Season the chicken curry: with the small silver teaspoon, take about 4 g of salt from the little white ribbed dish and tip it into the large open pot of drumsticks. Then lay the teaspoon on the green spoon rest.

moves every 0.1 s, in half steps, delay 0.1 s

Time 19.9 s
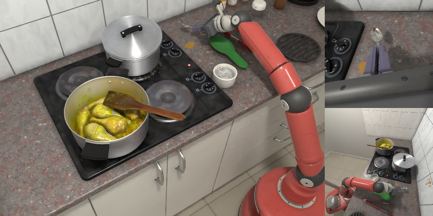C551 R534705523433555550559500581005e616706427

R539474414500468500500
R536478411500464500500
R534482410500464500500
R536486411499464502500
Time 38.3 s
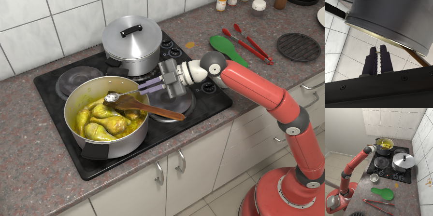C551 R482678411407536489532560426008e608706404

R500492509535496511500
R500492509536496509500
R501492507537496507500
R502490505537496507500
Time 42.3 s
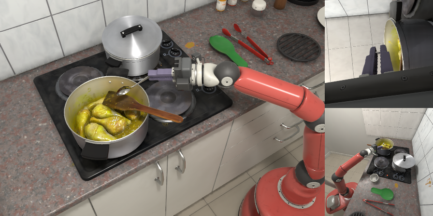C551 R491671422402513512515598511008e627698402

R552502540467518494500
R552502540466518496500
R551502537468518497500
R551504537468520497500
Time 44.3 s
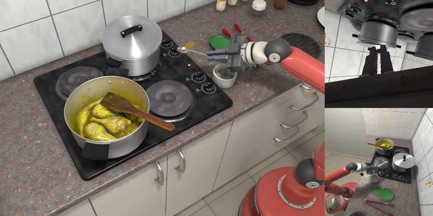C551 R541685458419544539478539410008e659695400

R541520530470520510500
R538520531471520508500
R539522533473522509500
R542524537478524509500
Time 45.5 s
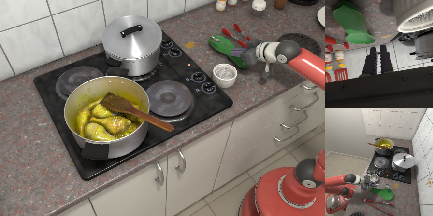C551 R570703484444555562425500434008e666696394

R522536536494522495500
R512532526494514495500
R504528515496506496500
R500522509
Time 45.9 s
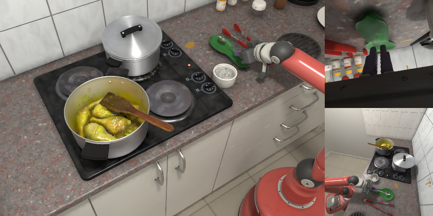C551 R575711492457560568415500447008e662696395

R500512504498500499500
R499506502
R500502500
hold
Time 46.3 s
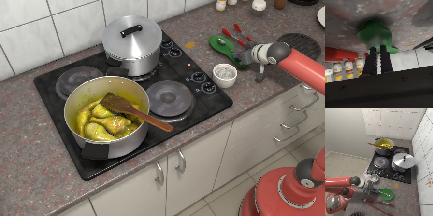C551 R574714493459562567415500448008e661695395

hold
hold
hold
hold
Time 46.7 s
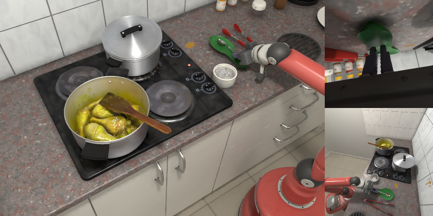C551 R574714493459562567415500447008e661695395

R498500499
hold
hold
hold
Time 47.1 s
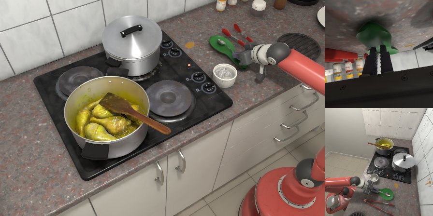C551 R574714493459562567415500447008e661695395

R502500501500500500510
hold
hold
hold
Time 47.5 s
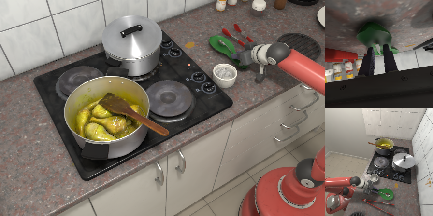C551 R574714493459562567415500447018e661695395

R501498498
R502494496
R504488496
R506480492500500500503
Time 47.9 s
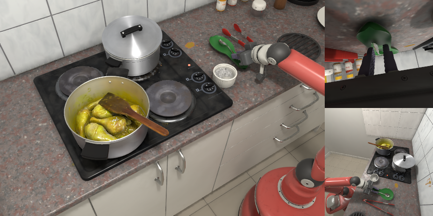C551 R574714492459562567415500448018e661695395

R509468487500500500511
R514454482
R516444477500500500515
R519436471
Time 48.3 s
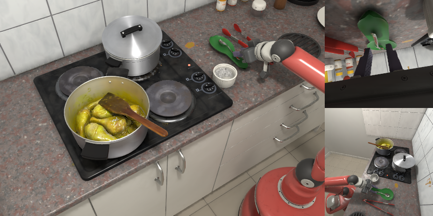C551 R576707489459562567415500447029e662696394

R520434470500500500513
R519440471
R515450479500500500504
R509464487
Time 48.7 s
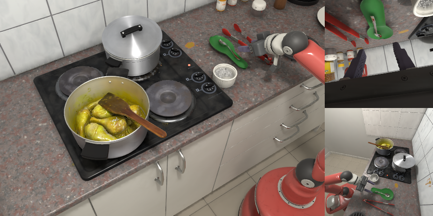C551 R580694483459561567415500447056e664696393

R506480492
R504492497
hold
hold
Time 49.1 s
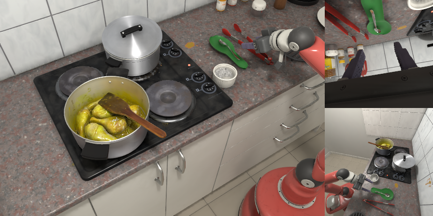C551 R582689481459561567415500447060e664696393

hold
hold
hold
hold
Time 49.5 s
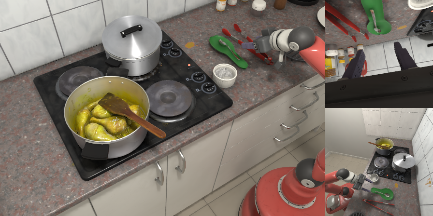C551 R582689481459561567415500447060e664696393

R499500502
hold
hold
R502500501
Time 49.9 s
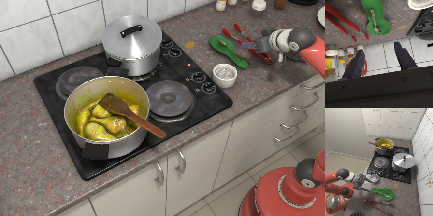C551 R581689481459561567415500447060e664696393

hold
hold
hold
hold
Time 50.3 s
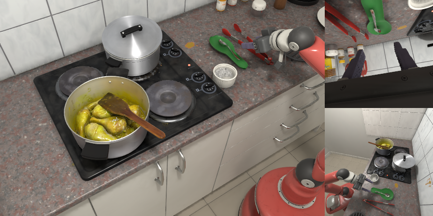C551 R581689481459561567415500447060e664696393

hold
hold
hold
hold
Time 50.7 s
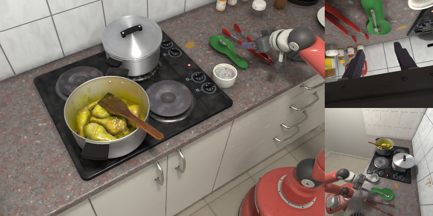C551 R581689481459561567415500447060e664696393

hold
hold
hold
hold
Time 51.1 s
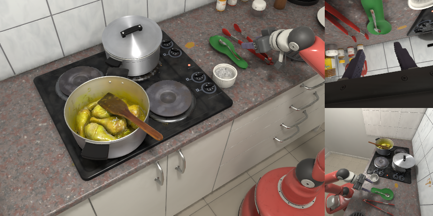C551 R581689481459561567415500447060e664696393

hold
hold
hold
hold
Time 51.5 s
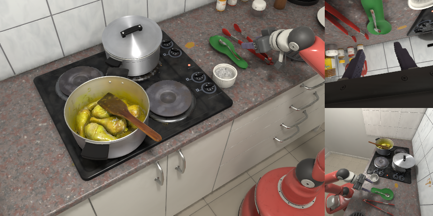C551 R581689481459561567415500447060e664696393

done
